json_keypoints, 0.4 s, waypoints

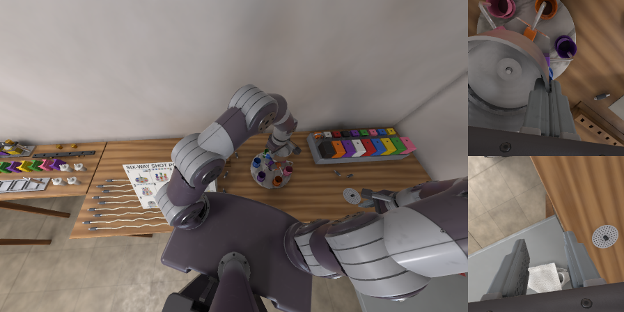R 235 -412 328, 0 0 -100, 100 8 0, 42. L 431 -56 254, 0 0 -100, -77 64 0, 4. Base. Camera 5 17 923, 47 14 -87, 29 -96 0
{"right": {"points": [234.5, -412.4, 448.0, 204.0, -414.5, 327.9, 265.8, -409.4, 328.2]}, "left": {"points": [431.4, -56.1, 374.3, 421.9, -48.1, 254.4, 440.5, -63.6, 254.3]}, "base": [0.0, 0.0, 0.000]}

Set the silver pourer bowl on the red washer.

{"right": {"points": [234.6, -412.4, 447.9, 204.0, -414.7, 327.8, 265.9, -409.6, 328.0]}, "left": {"points": [431.4, -56.6, 365.0, 414.8, -42.7, 245.0, 447.3, -69.7, 244.9]}, "base": [0.1, 0.0, 0.000]}
